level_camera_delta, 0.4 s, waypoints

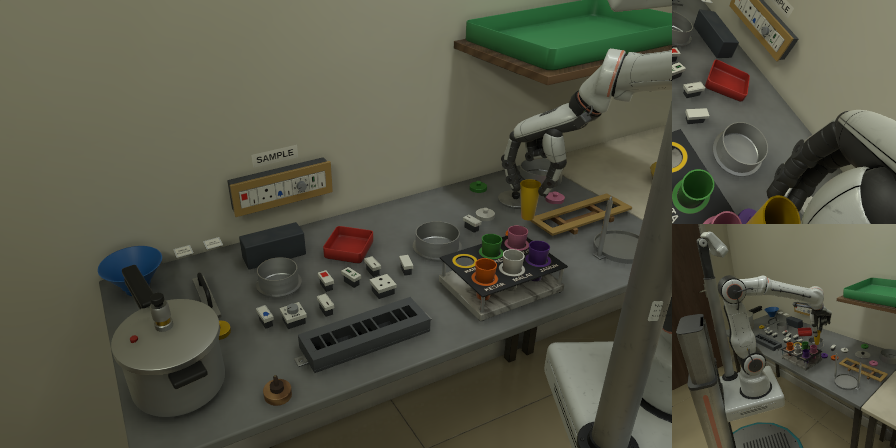R 389 627 1164, 0 100 -1, -75 0 67, 35, tips 21 38 176, 34 94 178, 9 94 178, -15 60 79, -31 60 72. Base. Camera 842, -3 52 86, 100 6 0

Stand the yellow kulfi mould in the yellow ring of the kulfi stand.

R361520436499466501485t501505499i499497499m500497499r500500500l501500500 B500500500
